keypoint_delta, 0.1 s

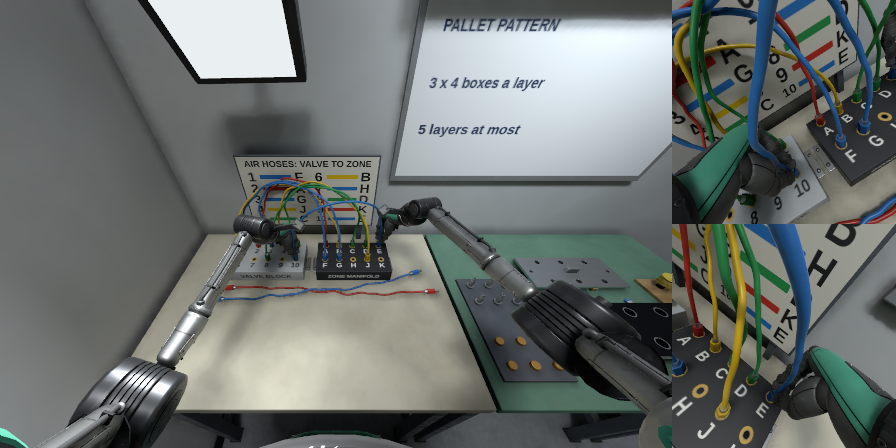R 153 529 546, -18 98 -5, -22 1 98, 0, tips 14 36 125, 24 52 126, 6 47 125, -10 41 61, -22 40 55. L -133 531 485, 19 98 -2, -7 -1 -100, 2, tips 14 -34 125, 24 -47 125, 6 -54 127, -10 -42 60, -22 -40 55. Base. Head 0 40. Camera 616, 0 65 76, 100 0 0

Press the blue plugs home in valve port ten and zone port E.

R502499499500501500500501501t501505499i499497499m500500500r500500500l501500501 L499497499500501505500501496t502493498i499500500m500504497r500501501l501501501 B500500500
